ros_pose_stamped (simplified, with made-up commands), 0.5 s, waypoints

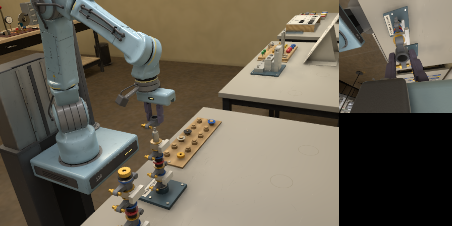R 439 -35 273, 0 0 -100, 100 -4 0, 26. Base. Camera 911 -698 666, -47 77 -43, 87 49 -9
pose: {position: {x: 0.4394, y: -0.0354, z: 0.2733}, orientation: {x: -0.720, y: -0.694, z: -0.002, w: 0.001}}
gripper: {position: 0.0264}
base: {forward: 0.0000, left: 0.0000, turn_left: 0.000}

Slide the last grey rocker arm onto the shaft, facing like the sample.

pose: {position: {x: 0.4359, y: -0.0373, z: 0.2713}, orientation: {x: -0.716, y: -0.698, z: -0.002, w: 0.001}}
gripper: {position: 0.0172}
base: {forward: 0.0000, left: -0.0003, turn_left: 0.000}
